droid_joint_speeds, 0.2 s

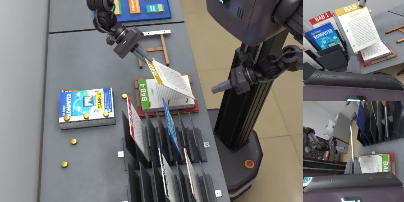R joints 63 69 -90 105 -54 45 -111, 336 -151 244, -33 81 -48, 70 -13 -70, 3. L joints -55 44 -51 130 37 2 150, 183 55 173, 75 -43 -51, -63 -69 -36, 0. Torso joints 878. Base. Camera 852 582 1252, -34 -47 -82, -81 58 0

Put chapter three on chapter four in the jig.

[0.07, -0.35, -0.39, -0.69, -0.12, 0.57, 0.11, 1.00, 0.00, 0.00, 0.00, -0.01, 0.00, 0.00, 0.01, 1.00, 0.003, 0.000, 0.000, 0.00]
